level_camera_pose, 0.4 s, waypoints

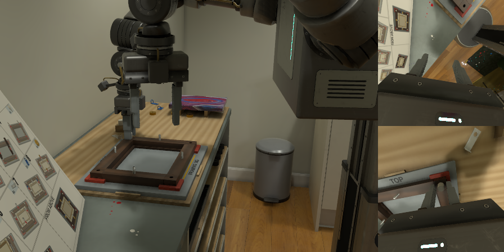R -169 414 1159, 0 100 0, 20 0 98, 26. L -58 235 737, 0 100 0, 97 0 22, 62. Base. Camera 472, 0 32 95, 100 -1 0
R458604540500600500520500598026 L485559434500600500597500522062 B500500500

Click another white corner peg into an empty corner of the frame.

R457596543500600500520500598030
